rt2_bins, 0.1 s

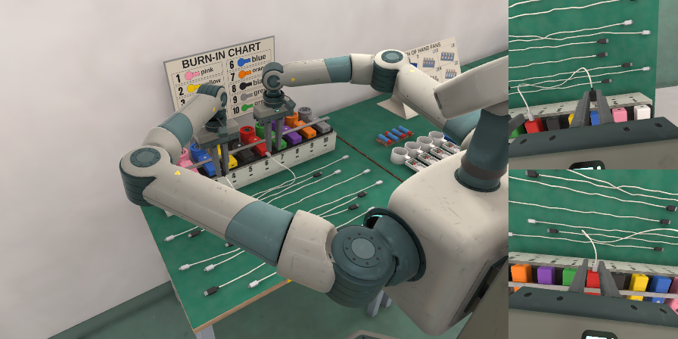R 700 21 964, 0 2 -100, 4 100 2, 25. L 659 239 972, -1 0 -100, -1 100 0, 16. Base. Camera -161 535 1657, 70 -35 -62, -49 -87 -5

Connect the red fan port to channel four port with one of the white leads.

0 126 123 128 128 127 114 205 130 119 127 128 128 128 255 128 128 128
